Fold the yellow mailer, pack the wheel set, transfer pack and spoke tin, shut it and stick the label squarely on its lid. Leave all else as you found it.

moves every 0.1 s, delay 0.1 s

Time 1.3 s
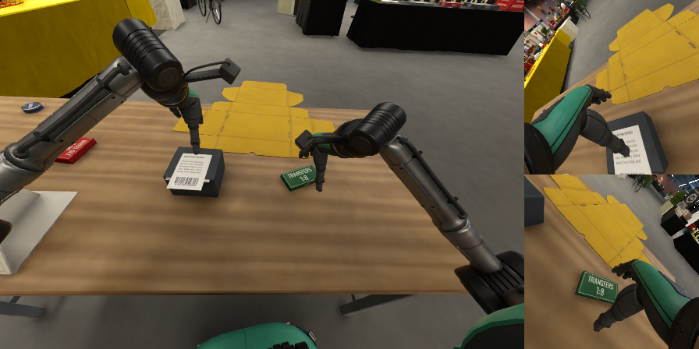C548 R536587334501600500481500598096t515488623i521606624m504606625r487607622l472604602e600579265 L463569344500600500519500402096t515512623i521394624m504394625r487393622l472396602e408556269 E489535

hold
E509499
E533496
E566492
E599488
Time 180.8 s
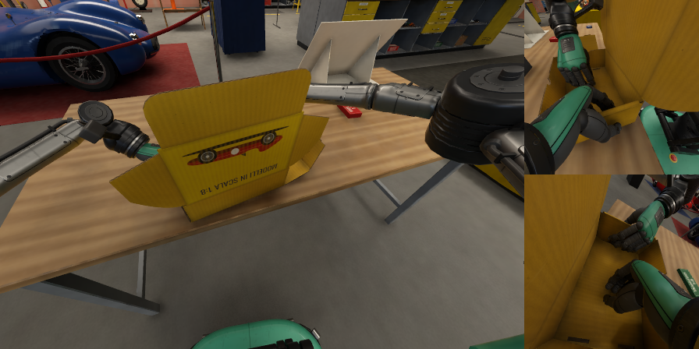C549 R491597336510598482404504472010t515535625i521559625m504560625r488560622l473561610e569529303 L458591314524583450410500457022t516472624i521435625m504435626r488452614l472433610e390558254 E491535

L499520499
L499522498
L499524498
Rm499507503 L498524497
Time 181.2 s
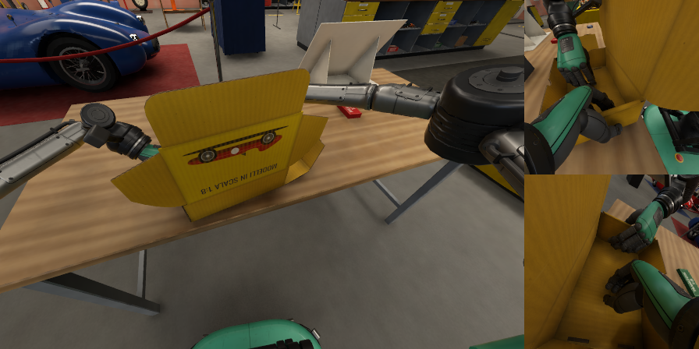C549 R491598336509598482404504472010t515535625i521559625m504559625r488560622l473561610e569529303 L459593315523586454410501457024t517474625i521435625m504435626r488454613l471433610e390558254 E491535

hold
hold
L498521496
Rm500506504
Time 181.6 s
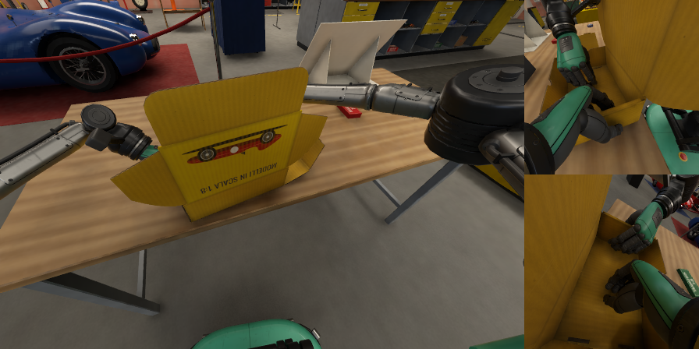C549 R491598336509598482404504472010t515535625i521559625m504559625r488560622l473561610e569529303 L459594315522587456410500457024t517474625i521435625m504435626r488455613l471433610e389559254 E491535

Re496490500
Re492482500
Re490481500
Re488481500
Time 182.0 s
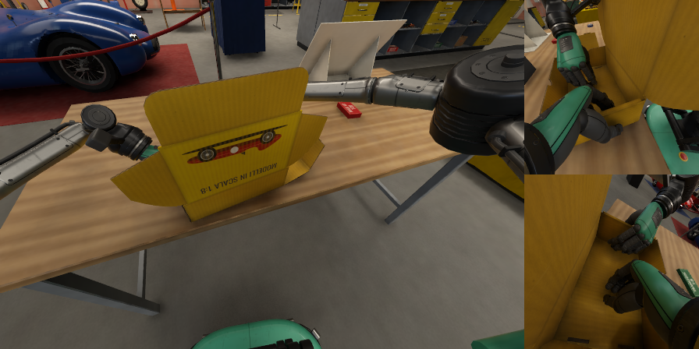C549 R491598336509598482404504472009t515535625i521559625m504559625r488560622l473561610e567525303 L459594315522587456410500457024t517475625i521435625m504435626r489455613l471433610e389559254 E491535

Re488482499
R502507502e489486499
Re493492499
hold
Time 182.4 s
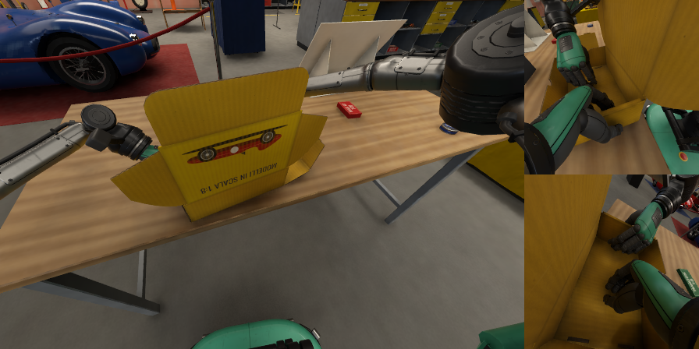C549 R491598336509598482404504472010t515535625i521559625m504560626r488560622l473561610e563517303 L459594315522587456410500457024t517475625i521435625m504435626r489455613l471433610e389559254 E491535

hold
L498518495t498497499m500502499r500499502l501502500
Rm500505503 L498515495i500504500m500506499r499486509l501506500
L499512494490499496500t498497500
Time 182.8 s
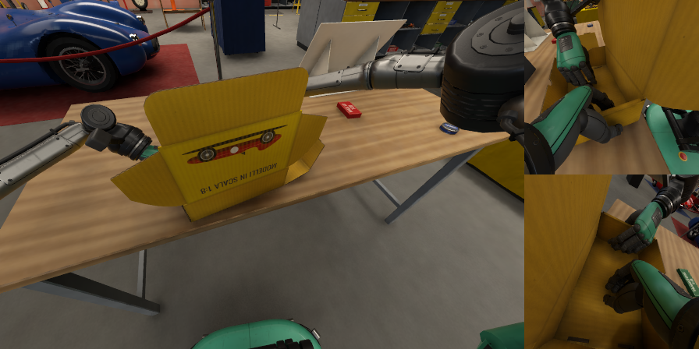C549 R491598336509598482404504472010t515535625i521559625m504560626r488560622l473561610e562516302 L458594315522587455410500457023t517474624i521435625m504437625r488454614l471434610e389558254 E491535

L500510494490498496500t498498500i500505500m500504500l502506500
L500508494491498496500i500505500m500504500l502506500
L500506494i500505500m500504500l502506500
L500504495493498497500i500505500m500504500l501505500
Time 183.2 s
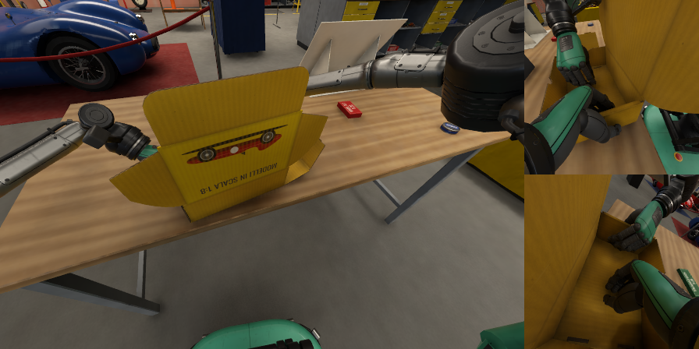C549 R491597335510598482404504472009t515535625i521559625m504559626r488560622l473561610e563516302 L459592313522585453410499456016t514474625i521442625m504443625r488441622l471443610e389558253 E491535

R502508501500501499500 L499502496i500505500m500504500
R502508501500505499500 L497503500496502497500i500505500m500504500
R503507501500508498500m499506503e509504500 L494504506497506497500t501492499i500503499m500501500r500501500
R502507501499510498500e512507500 L492505510498508498500t502481495i499508496m500503498r500502499
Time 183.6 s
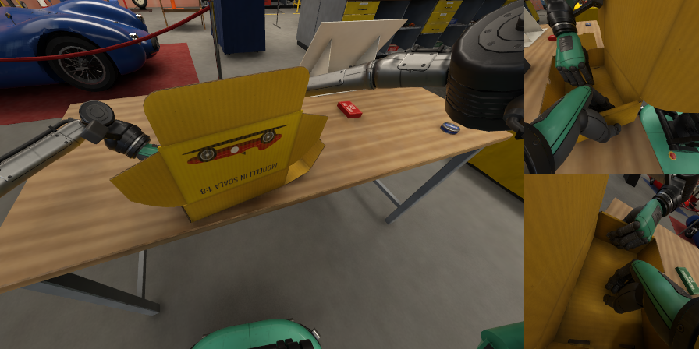C549 R491597336509598482403505478010t515535625i521559625m504560626r488560622l473561610e565516302 L458591314521583449408499460009t515471624i521447626m504447625r488442622l472447610e391558256 E491535

R501508500499510499500e513506499 L491505513498509499500t503473491i499513494m500506497r500503499l501503500
R501508499499510499500m499504502e513507499 L491504514497509499500t502474489i499515493m500507496r500503499
R502508498498510499500e513506498 L492504513497509499500t502474490i499517493m501508496l500503499
R502508498498506499500 L496504509497506499500m501509496
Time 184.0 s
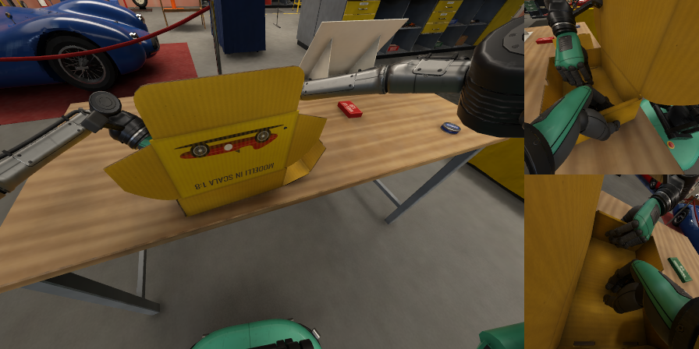C549 R491597336506598481401504491010t515535625i521559625m503560625r488560622l473561610e569517301 L455592318515583447404499471004t516466624i522447625m503447625r488445621l473449610e395558260 E491535

Lr500501500l499501500
Rm500502503 Lt500474489i495517492
hold
R502506499498499499500t500497500i500503500m501505503r500503500l500503500
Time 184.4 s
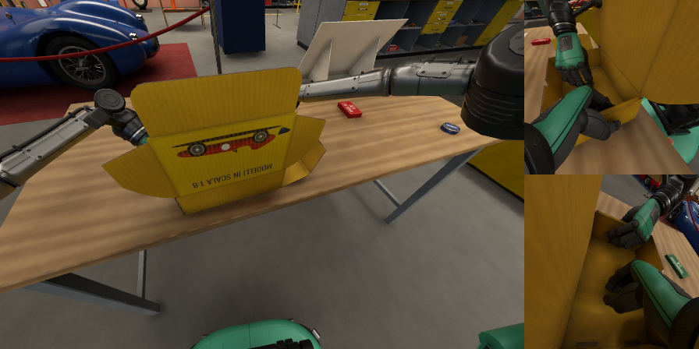C549 R491597336505598481400504494010t515535625i521559625m503560626r488560622l473561610e571518301 L454592319513583446403499475004t517467624i521447626m504448625r488446620l472451609e397557263 E491535

R500499502495493498500t500492500i500508500m501512502r500508500l500508500 L499504503
R497488504493487498500t500487500i500513500m501520501r500510500l500512500e483514506
R494472505494487499500t500484500i500516500m501520500r500511500l500515500e484512505 L498504504498503499500
R495461505496490499500t500482500i500517500m500515498r500513500l500517499e488506503 L497504505498507500500
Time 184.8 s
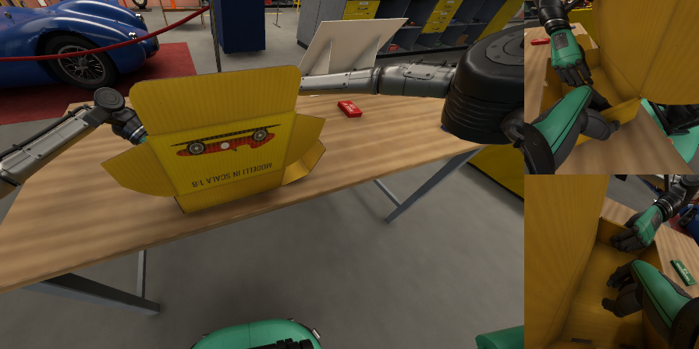C549 R490591336510596475402505480039t515522625i521572626m505579627r488570622l472575610e566521302 L454591319513583446403500476004t516466624i518447625m504448625r488446620l472451609e398557263 E491535

R498454505t500486500i500513500r500514500l500513499e495500501 L497504506497509500500
R502453505500498500500m499503499r500512500l500507500e502495499 L498504505497508500500
R515456509502500502500l500503500 L498504504498505500500t499474489m501507496r500501500
R528466512502501504500
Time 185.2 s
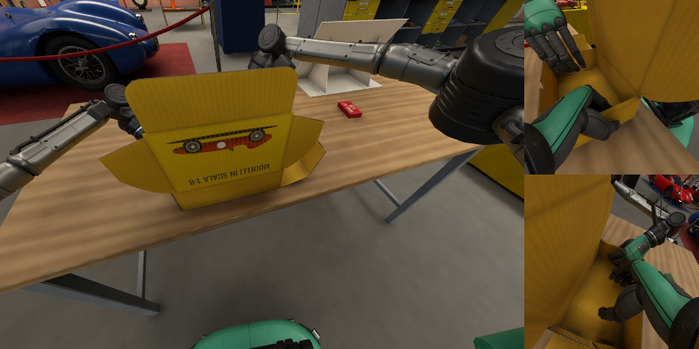C549 R490573338511596476403504475062t515509625i521585626m504586626r488585622l472588609e566521302 L453592321507582444401499486004t516466624i518447625m504449625r488446620l472451609e402556268 E491535

R540477515501501506500
R547488516500501506500e529500492
R551494515501502507500e533501489
R551495512504501508500
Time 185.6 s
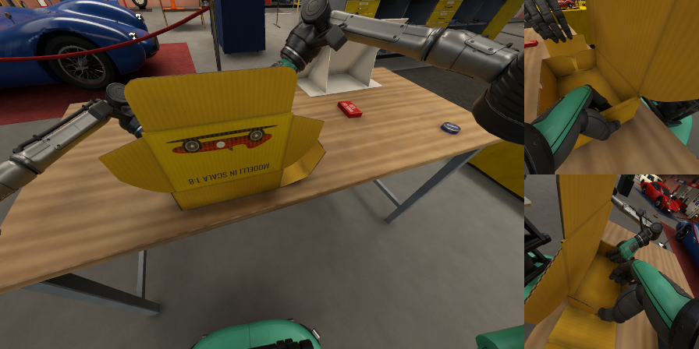C549 R511564345500598478403495477063t515508625i521585626m504586625r488586622l472588609e581519297 L452592321507582443401499487004t516466624i518447625m504449624r488447620l472451609e403556268 E491535

R552498506508500508500
R553503500511500508500 Lt498474489m500507497r500501500
R552505496513500509500e548508468
R551506494514500509500e545509464
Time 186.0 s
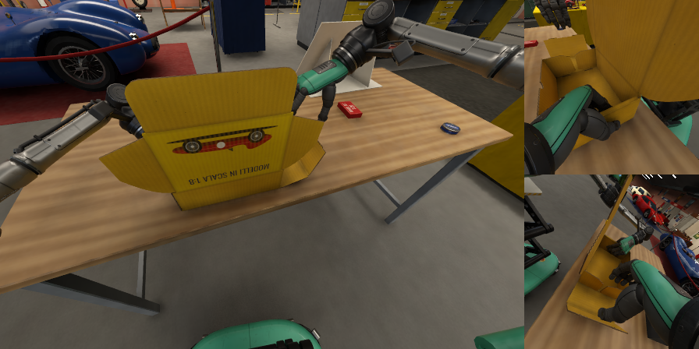C549 R531564347489599492404487476063t515508625i521585626m504586625r488586622l472588609e596522290 L452592321507582443401499487004t516466624i518447625m504449625r488447620l472451609e403556269 E491535

R550507494515500509500e540511462
R550512496513500509500e532513465 Lt497474489i502518492r500501500
R547519503508499510500e519514477
R540526509503499509500e506513494
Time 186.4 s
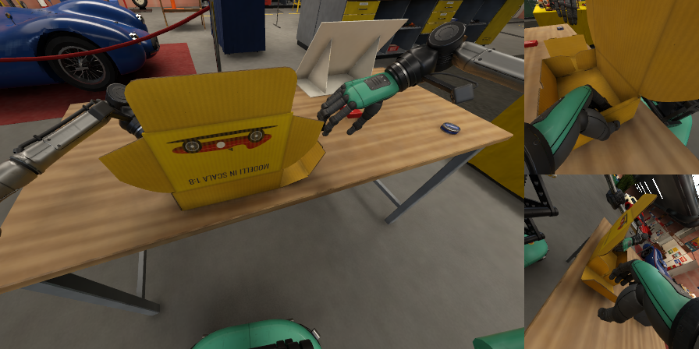C549 R552568345475596512406479473063t515508625i521585626m504586625r488586622l472588609e614526274 L452592321507582443401499487004t515466624i518447625m503449625r488448620l472451609e403556269 E491535

R523519509500499505500e500507500
R507507503
Lt496474489r500501500
hold
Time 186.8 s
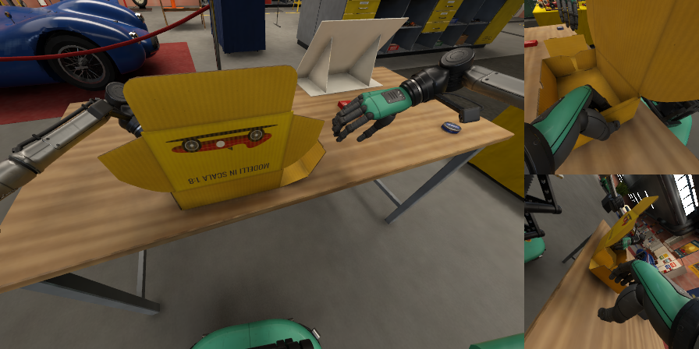C549 R560574347468594513408473471063t515508625i521585626m504586625r488586622l472588609e615529272 L452591321507582443401499487004t515466624i517447625m503449625r488449620l472451609e403556269 E491535

L500504500t497480493i502515494m501505498
L500502500t499493498i501505498m500502499
L500496500t500501500i500499500m500499500r500499500l500499500
L500481500501499500500i499499500r500498500l500498500
L500464500504497500500t500501500i499498500m500498500r500497500l500497500
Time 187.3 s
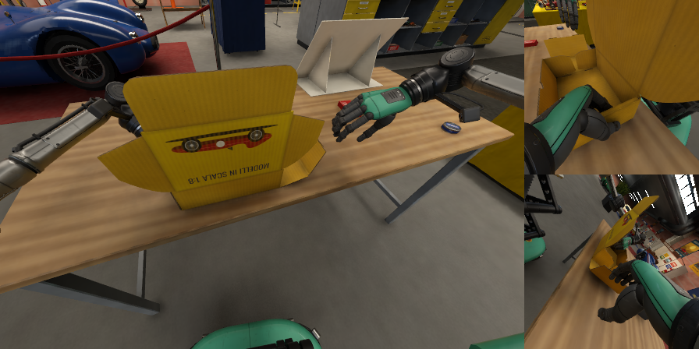C549 R560574347469594513408473472063t515508625i521585626m504586625r488586622l472588609e615529272 L453591321507582443401499487006t515468624i518446625m503448625r488449620l472451609e403556268 E491535

L500460496507493502500t500501500i499498500m500497500r500496500l500497500e481484489
L502465495510490503500t500504500i500493500m500492500r500492500l501494500
L510473501513490504500t500507500i500486499m500488500r500490501l500485500
L521481510513493505500i503490500r500489501l500489500
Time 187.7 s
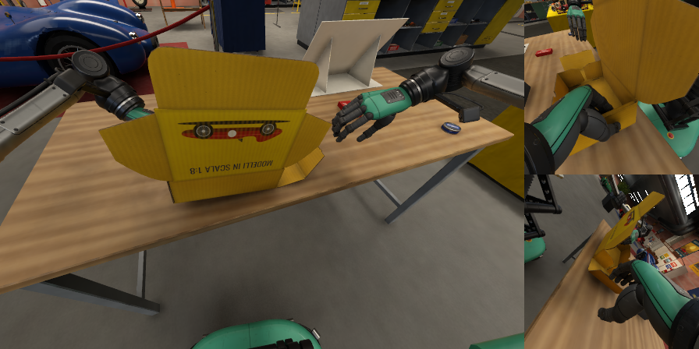C549 R560574347468594513408473471063t515508625i521585626m504586625r488586622l472588609e615529272 L453576320509588453403498477013t515471624i517442626m503444625r488444620l472446609e396550264 E491535

L532490521511497506500t500501500i503495500l499490500
L537501527509500506500t500498500i503500500l500494500
L530517522507501505500m501499500
L519531513505501504500
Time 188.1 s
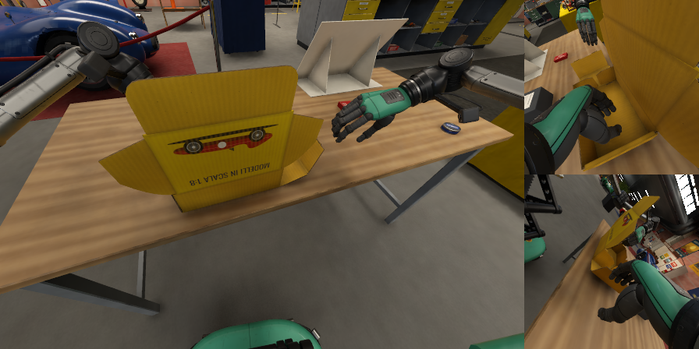C549 R560574347469594513408473472063t515508625i521585626m504586625r488586622l472588609e615529272 L465572329504595469405494471026t515474624i520433625m503434625r488433621l472432609e400547269 E491535

L509539506e506511501
L504542501
R500500500 L501538500
L500532500
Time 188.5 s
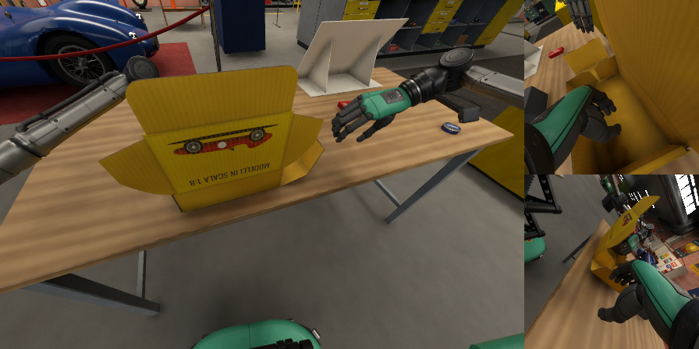C549 R560574347469594513408473472063t515508625i521585626m504586625r488586622l472588609e615529272 L470589333500596472405492471025t515473624i520433625m504433625r488433621l472430609e405554271 E491535

L500524500
L500517499
L499512499
Lr499497502
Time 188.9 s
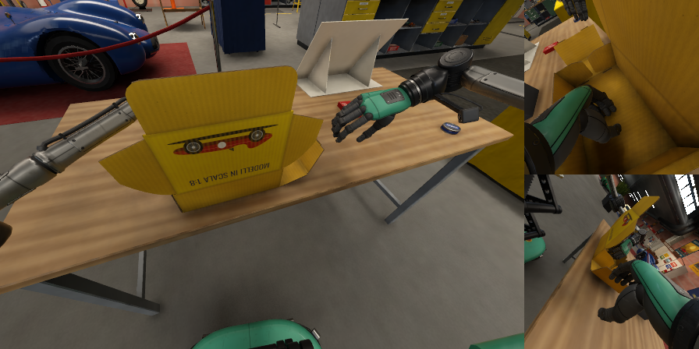C549 R560574348469594513408473471063t515508625i521585626m504586625r488586622l472588609e615529272 L471596333501596474404493471024t515473624i520433625m505435624r488435620l472430609e405556270 E491535

L497510499m499497502r499496503
L497510499498500501500m499496503r499495503
L497510498m499495503r499494503
L497510495m499494503r499493504
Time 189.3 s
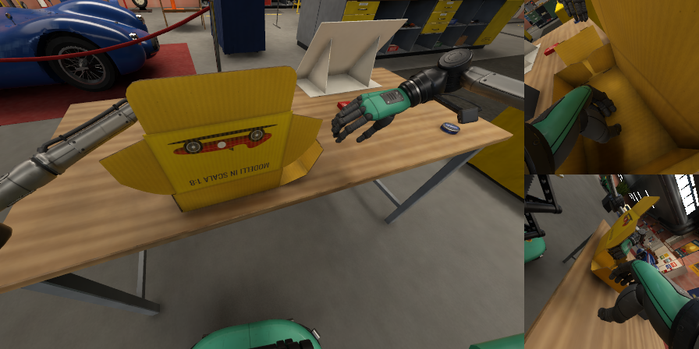C549 R560574348469594513408473471063t515508625i521585626m504586625r488586622l472588609e615530273 L471597334502597475404494471024t515473624i520433625m504436623r488437619l472430609e405557270 E491535

R498502503500499501500 L498511491m499493504r499492504
R491513507499495504500 L500511488r500492504
R482523510498491507500 L500512487r500491504
R474521507498492506500e482517521 L500513491m500494503
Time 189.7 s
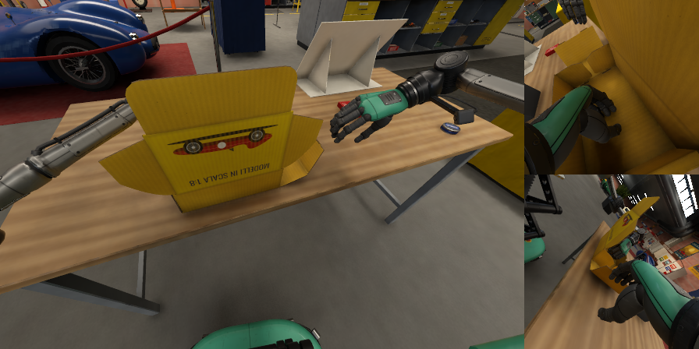C549 R559576349466593511410471469063t515508625i521585626m504586625r488586622l472588609e613531275 L471596332502597476404495471025t515473624i520433625m503435625r487435621l472430609e403557269 E491535

R469510501497495504500e488517513 Lm500494503
R466491494495497501500 Lm500493503r499491503
R464477490492499499500
R460478488488500499500 L498513496r499490503
